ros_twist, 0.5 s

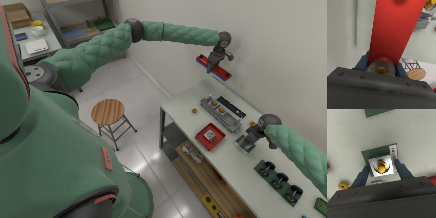R 806 -247 27, 0 0 -100, -100 0 0, 72. L 958 215 157, 0 0 -100, -100 0 0, 58. Base. Camera 205 -231 788, 37 46 -81, 81 -58 3

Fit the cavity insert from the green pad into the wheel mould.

right_twist: {linear: {x: 0.000, y: 0.000, z: 0.049}, angular: {x: 0.00, y: 0.00, z: 0.00}}
right_gripper: {position: 0.043}
left_twist: {linear: {x: 0.001, y: -0.001, z: -0.001}, angular: {x: 0.00, y: 0.00, z: 0.00}}
left_gripper: {position: 0.044}
cmd_vel: {linear: {x: 0.000, y: 0.000}, angular: {z: 0.000}}
